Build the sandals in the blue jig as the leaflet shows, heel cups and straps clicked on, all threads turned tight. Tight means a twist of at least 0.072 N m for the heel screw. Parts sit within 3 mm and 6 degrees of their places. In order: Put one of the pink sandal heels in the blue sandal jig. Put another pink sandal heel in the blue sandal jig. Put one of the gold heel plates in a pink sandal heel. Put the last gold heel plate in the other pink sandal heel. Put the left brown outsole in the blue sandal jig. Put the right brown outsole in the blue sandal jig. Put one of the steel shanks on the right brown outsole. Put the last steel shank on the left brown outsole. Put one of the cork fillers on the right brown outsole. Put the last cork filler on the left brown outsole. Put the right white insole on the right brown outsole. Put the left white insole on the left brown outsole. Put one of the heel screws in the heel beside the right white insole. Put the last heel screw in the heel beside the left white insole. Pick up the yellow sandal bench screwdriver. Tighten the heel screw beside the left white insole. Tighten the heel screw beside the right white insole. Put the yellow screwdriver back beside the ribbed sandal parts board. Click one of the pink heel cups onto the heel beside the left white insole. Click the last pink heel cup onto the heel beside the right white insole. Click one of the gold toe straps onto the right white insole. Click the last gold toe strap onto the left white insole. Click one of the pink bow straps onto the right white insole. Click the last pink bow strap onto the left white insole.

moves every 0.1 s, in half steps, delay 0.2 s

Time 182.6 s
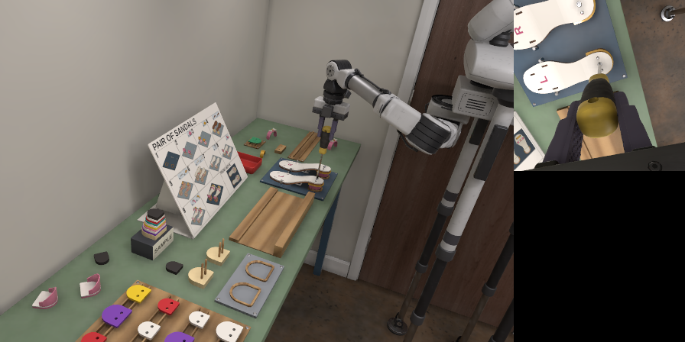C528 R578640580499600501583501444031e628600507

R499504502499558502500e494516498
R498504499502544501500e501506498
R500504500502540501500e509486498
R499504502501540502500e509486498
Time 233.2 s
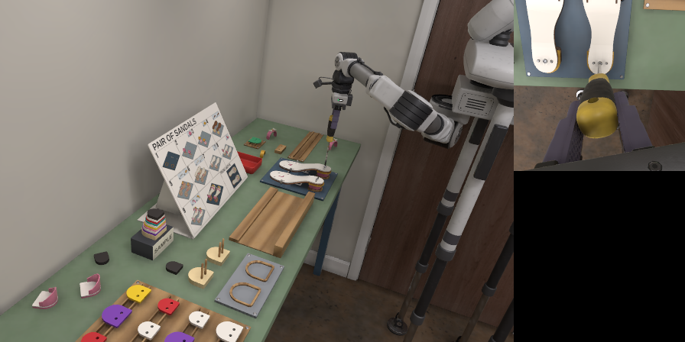C528 R589638605499600501502499600031e618589520

R502498501500382500500e499500502
R501500502500390500500e493510502
R500500500500430500500e493512502
R500500500500474500500
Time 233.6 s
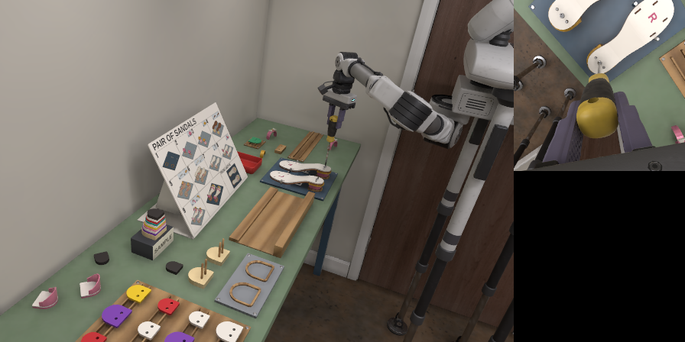C528 R589638605499600501426499567031e618590520

hold
hold
R500508500500510500500
R502514501500528500500
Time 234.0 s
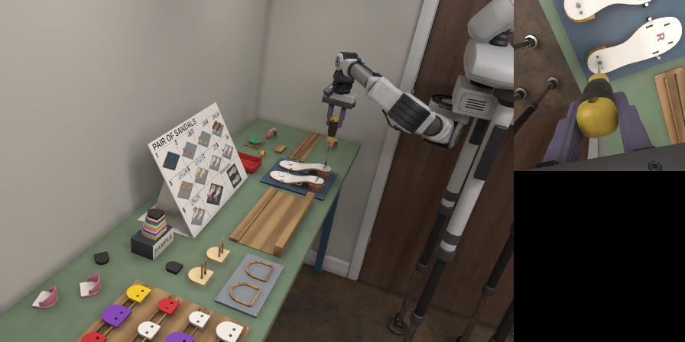C528 R589638605499600501414499550031e617591520

R502510501500564500500
R500504500500598500500
R500502500500614500500e485534500
R500502500500616500500e494514500
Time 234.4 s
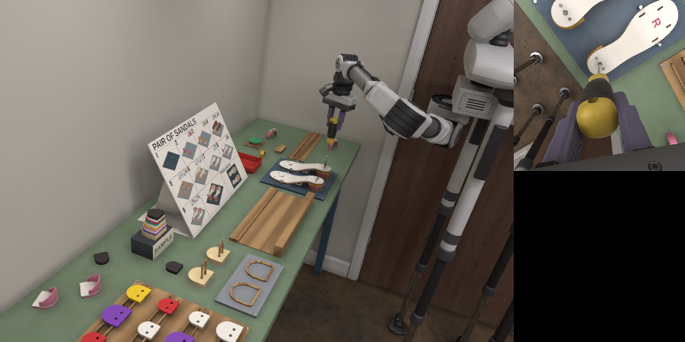C528 R589640605499600500434499575031e615595520

R498502499500618500500e502496499
R498502499501618498500e500502500
R498502499501616498500e502498499
R500502500500616500500e498506501
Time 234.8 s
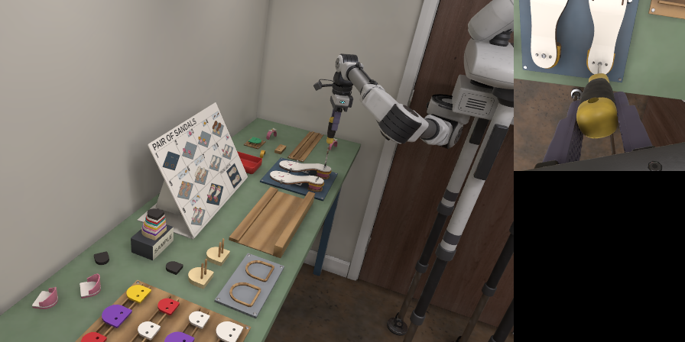C528 R589640605499600500514500599031e613600520

R500502500500618500500e500500500
R498502501500618500500e499498502
R498502501500618500500e502494501
R499502502500618500500e498504501
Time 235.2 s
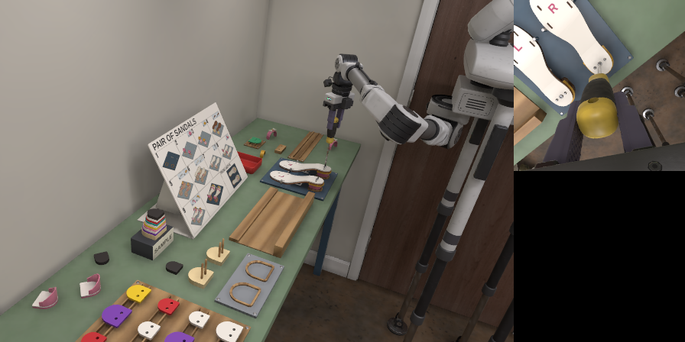C528 R589640605499600500584501554031e613600520

R499502502500616500500e498504501
R499502502500616500500e500498500
R499504502500618500500e498504499
R499504502500618500500e501500498
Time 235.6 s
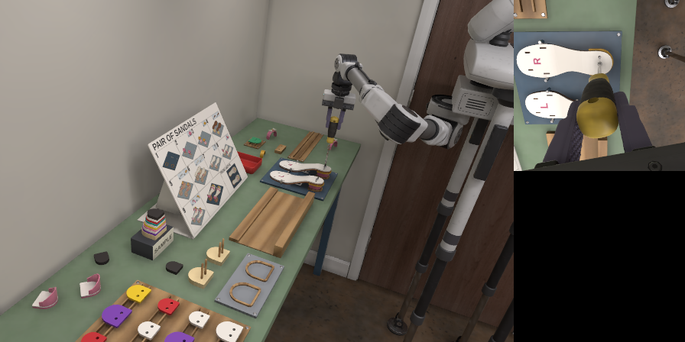C528 R589640605499600500596501472031e613600520

R499502502500618500500e498506499
R499502502500612500500e502494499
R499502502500586500500e502494499
R500502500500556500500
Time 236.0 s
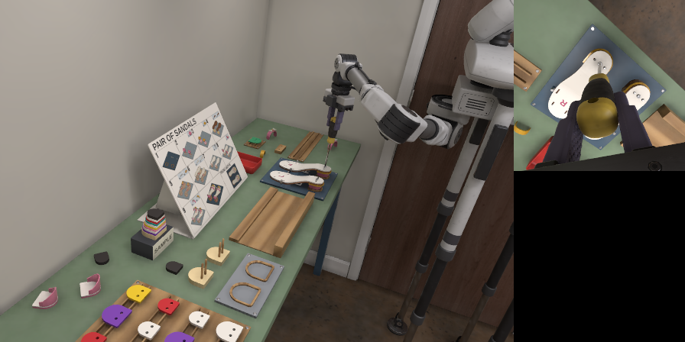C528 R589640605499600500542501409031e612600521

R500502500502542501500e496516499
R500502500500538500500
R499502502500538500500e500500500
R499502502500544500500e507486498
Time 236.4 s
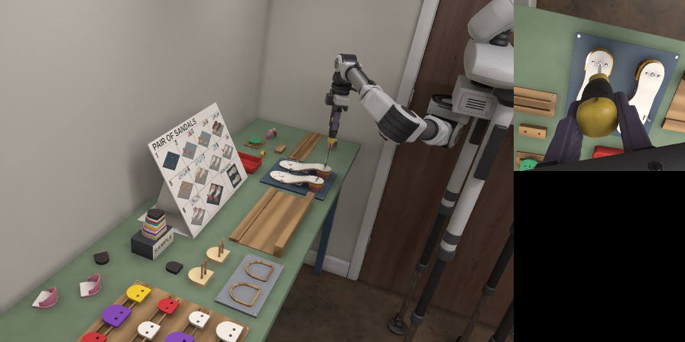C528 R589640605499600500500500400031e612600521

R502502501502570501500e503500497
R502502501502590501500e505494497
R500494500500560500500
R500488500500506500500e508480500
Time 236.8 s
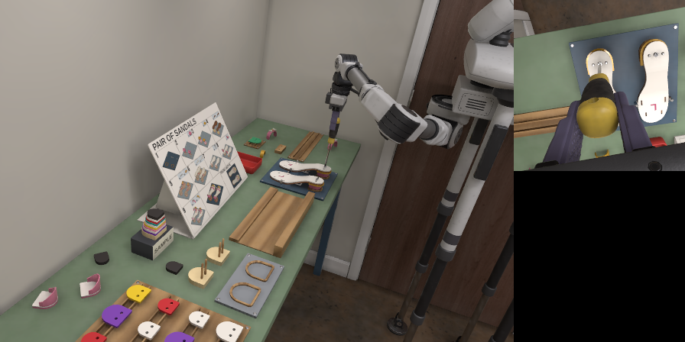C528 R589640606499600500459500409031e612600521

R498488499502446501500e515470498
R498494499500404500500e515468498
R498498499500386500500
R498500499500384500500e513474500
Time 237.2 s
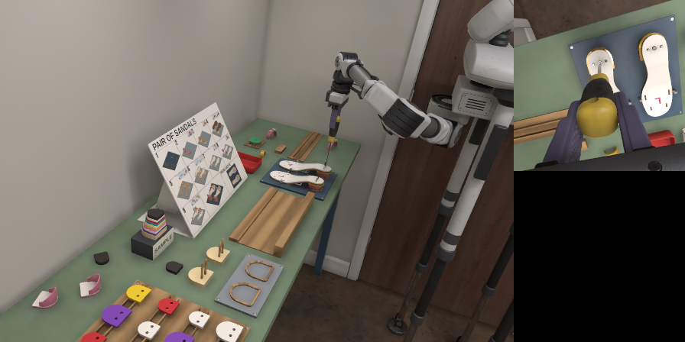C528 R589638606499600501467500406031e614596520

R498500499500382500500e511480499
R501500498500382500500e502498499
R501500498500382500500
R498498499500382500500e502498499
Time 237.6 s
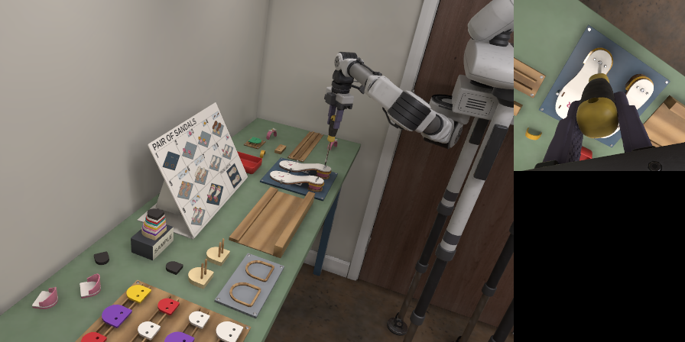C528 R589639605499600500550501413031e617590520

R501498498500382500500e496510499
R501500498500382500500e501502498
R501500498500382500500e501500498
R500500500500382500500e502496501
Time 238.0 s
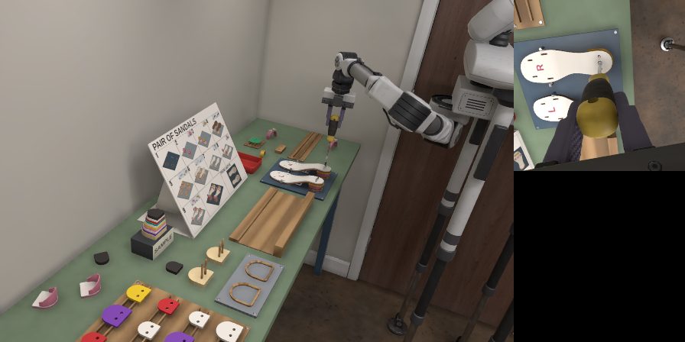C528 R589638605499600501598501481031e617590520

R502500501500382500500e502498501
R502500499500380500500e496510499
R502498499500382500500e501500498
R500500500500382500500e500498500
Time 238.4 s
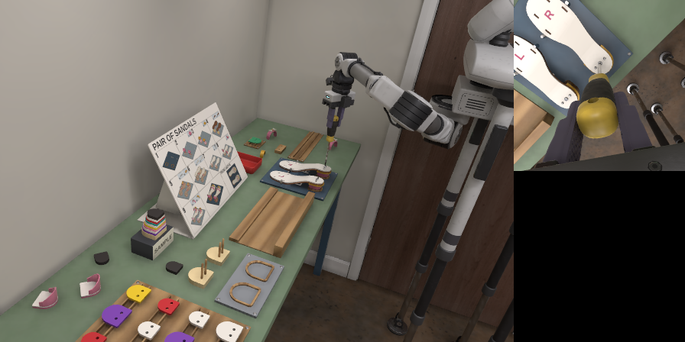C528 R589639605499600500578501563031e618590520

R502500501500382500500e502496501
R502500501500382500500e502498501
R502498501500382500500e498504499
R501498502500382500500e500498500
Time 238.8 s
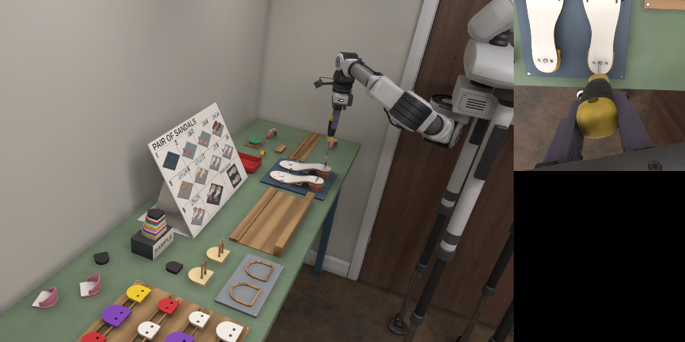C528 R589639605499600500503500600031e618590520

R499500502502382501500e502496501
R499500502500388500500e500498500
R500500500500428500500
hold
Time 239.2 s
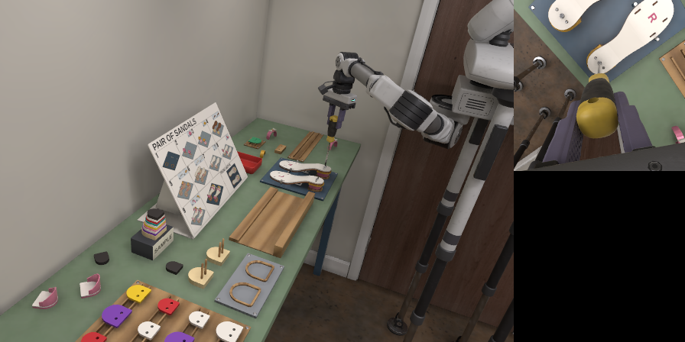C528 R589638605499600500426499567031e618589520

hold
R502498501500500500500
hold
R500500500
R500502500500502500500
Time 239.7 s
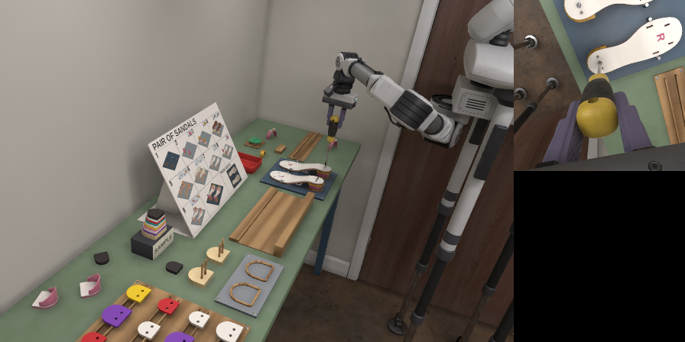C528 R589638605499600500413499550031e618589520

R500508500500512500500
R500514500500528500500
R501512498500564500500
R501504498500598500500
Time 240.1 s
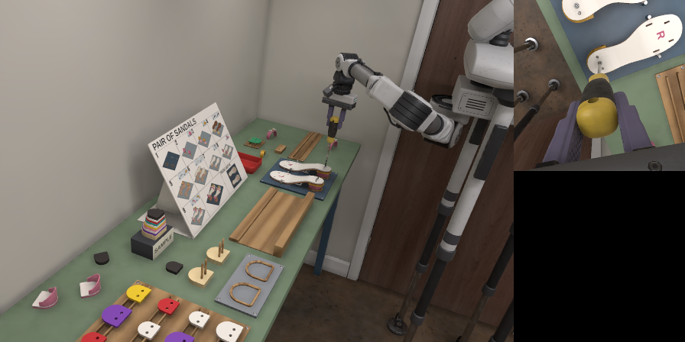C528 R589640605499600500416499555031e618590520

R500504500500614500500e477554499
R498504499501612498500e492520500
R498504499501586498500e501502498
R500504500500558500500
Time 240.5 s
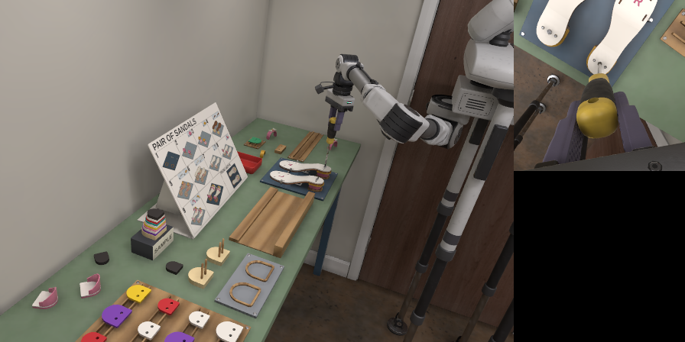C528 R589640605498600500471499596031e614599520

R500504500500544500500
R500504500500540500500e501502498
R500504500500538500500e509484497
R500504500500544500500e505492497
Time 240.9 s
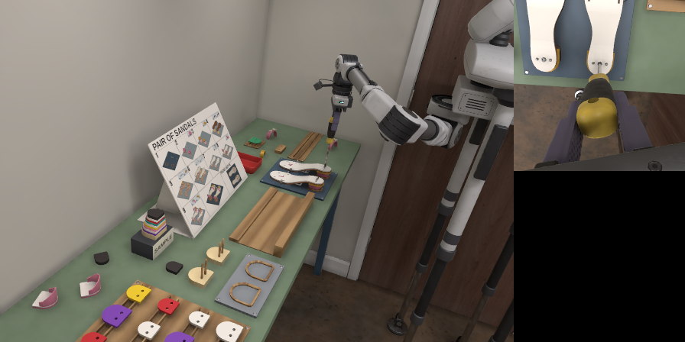C528 R589640605499600500513500599031e613601520

R498504499500572500500e496512499
R498504499501600498500e498506499
R498504499500614500500e500502500
R499504502500618500500e501500498
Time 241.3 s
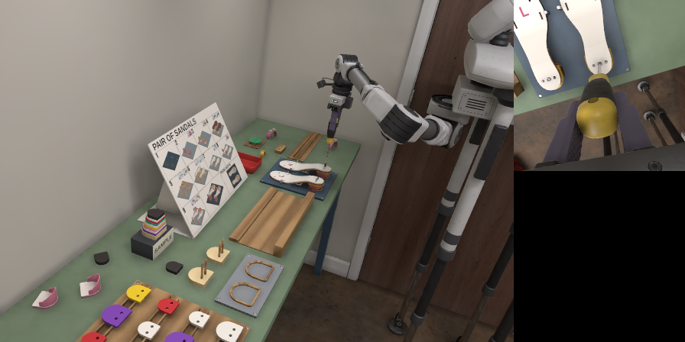C528 R589640605499600500554500584031e613600520

R498504501500618500500e498504501
R498504501500618500500e498504501
R499504502500618500500e502496499
R499504502500612500500e501500498
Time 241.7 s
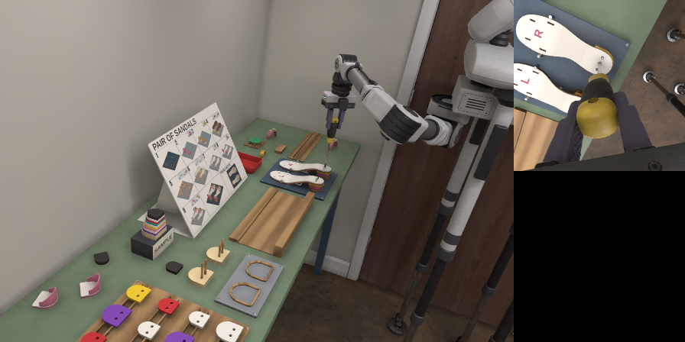C528 R589640605499600500599501515031e613600520

R499504502500586500500
R499504502500558500500e496510499
R500504500502542501500e507490498
R500504500502540501500e509486497
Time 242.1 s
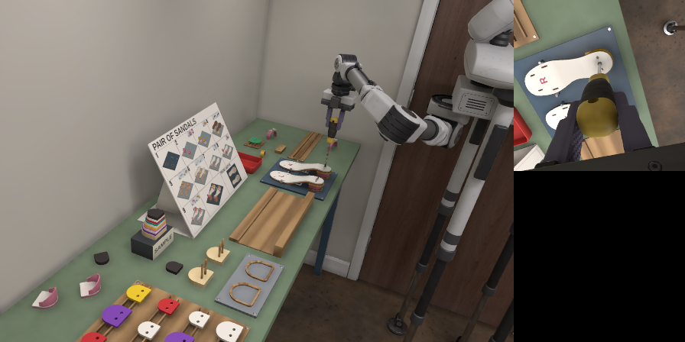C528 R589640605499600500585501447031e612601520

R499504502500540500500
R499504502500544500500
R499504502502570501500e502500499
R500504500502600501500e502500499
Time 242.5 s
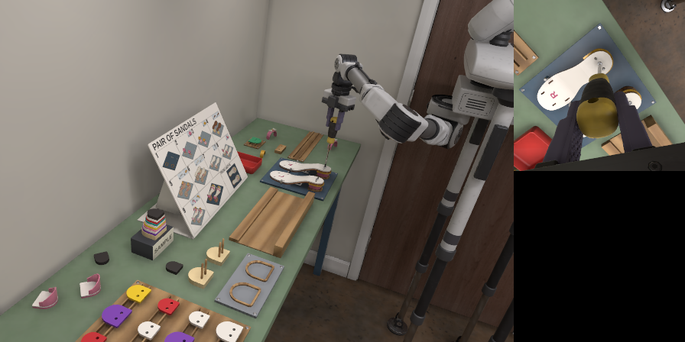C528 R589640605499600500565501424031e613599520

R499504502502614501500e503500497
R499504502500612500500e496510501
R501504502500586500500e493514502
R502504501502558501500e502500499
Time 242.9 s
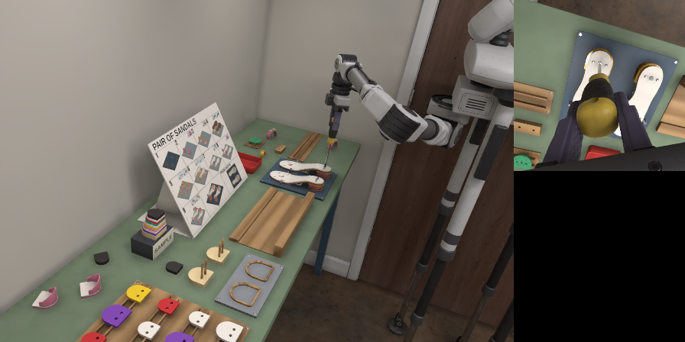C528 R589640605499600500501500400031e613600520

R500504500502544501500e510488495
R500504500502540501500
R499504502500538500500
R499502502501534498500e494514500
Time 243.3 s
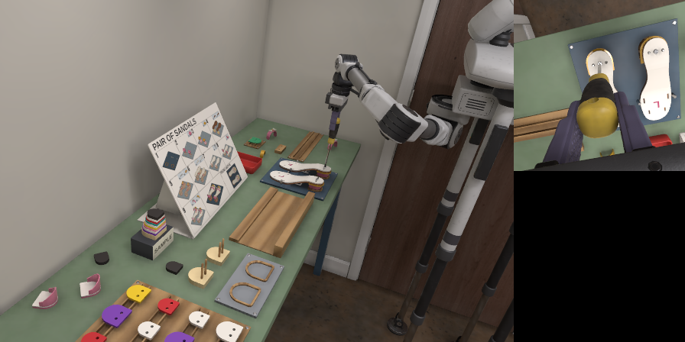C528 R589640605499600500459500409031e613600520

R500496500
R500490500502490501500
R500488500502444501500e513472498
R498494499500404500500e520456497
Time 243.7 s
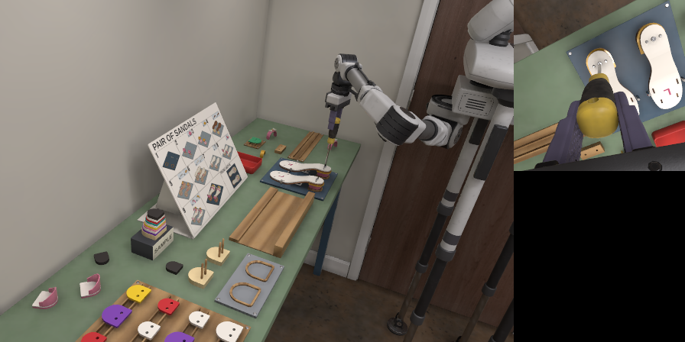C528 R589639606499600501446500416031e612601521

R498498499500386500500
R498500499500382500500
R499498498500382500500e517470499
R499498498500382500500e511482499
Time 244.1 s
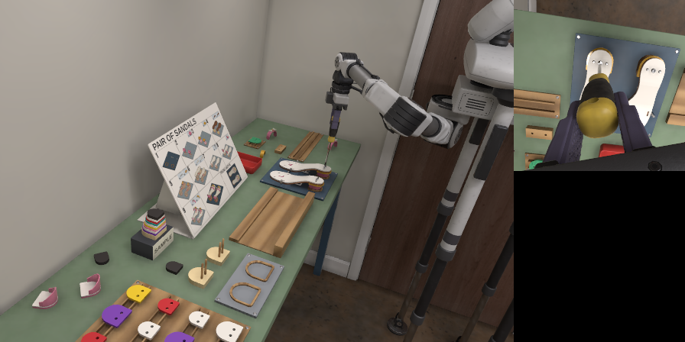C528 R589639606499600501508501400031e615594520

R499500498500382500500e502498499
R501500498500382500500e501502498
R501500498500382500500e501502496
R501498498500382500500e499504498
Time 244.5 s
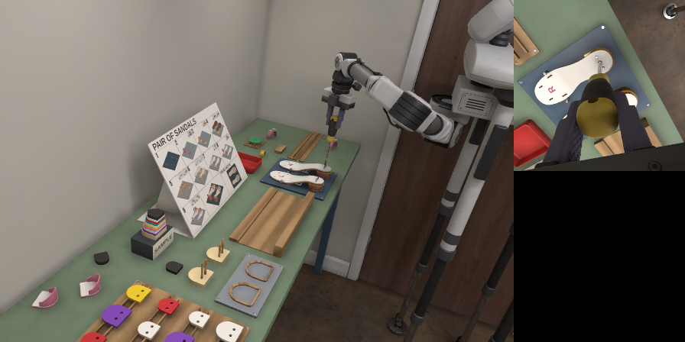C528 R588639605499600501581501442031e617590520

R501500498500382500500e502496499
R502500501501382498500e500500500
R502500501501382498500e498504499
R502500501500382500500e501502498
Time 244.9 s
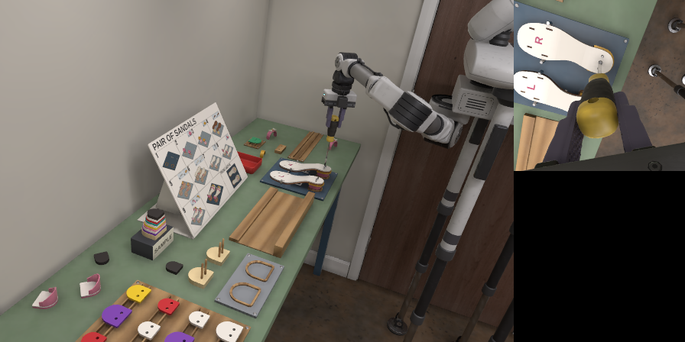C528 R589639605499600500597501524031e618590520

R502500501500382500500e501502498
R502498501500382500500e504494499
R502500501500382500500e502496499
R502500501500380500500e498504499
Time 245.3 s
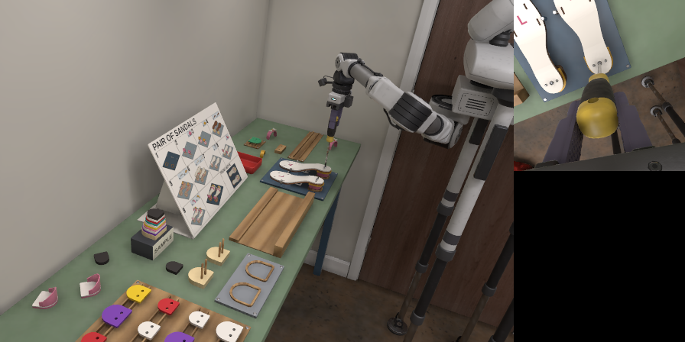C528 R589639605499600501545500589031e618591520

R500500500500380500500e500500500
R500500500500382500500e504492501
R502500501500382500500e498502499
R501498502502390501500
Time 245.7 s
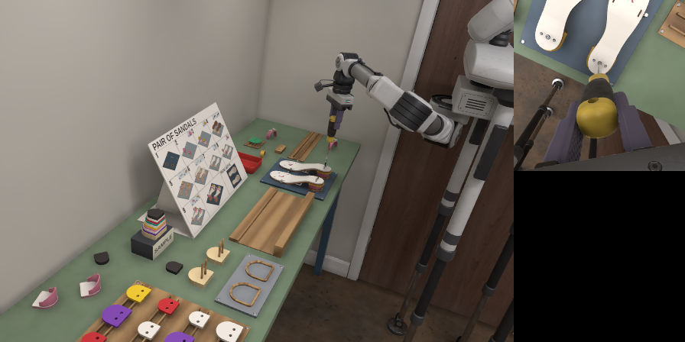C528 R589639605499600500460499592031e618590520

R499498502502430501500
R500500500500474500500
hold
R500500500
